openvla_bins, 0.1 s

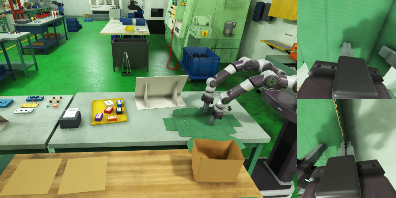R 436 88 1491, -12 93 35, -12 -36 92, 7. L 457 169 1407, -21 78 60, -6 -62 78, 0. Base. Camera 1695, 2 -87 -49

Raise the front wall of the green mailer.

128 128 128 128 128 128 0 128 121 124 128 128 128 14 128 128 128
